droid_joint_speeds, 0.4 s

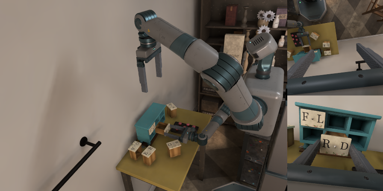R joints 24 15 -80 93 -66 -76 -84, 599 1 85, 100 0 0, 0 -100 0, 87. L joints -11 143 34 80 141 -108 20, 467 397 743, 0 0 -100, 0 100 0, 128. Torso joints 871. Base. Camera 54 1116 1199, 46 -71 -53, -87 -48 -11

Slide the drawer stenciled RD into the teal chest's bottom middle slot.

[0.15, -0.06, 0.06, -0.24, 0.10, 0.15, 0.10, 0.40, 0.00, 0.00, 0.00, 0.00, 0.00, 0.00, 0.00, 0.00, 0.000, 0.000, 0.000, 0.000]
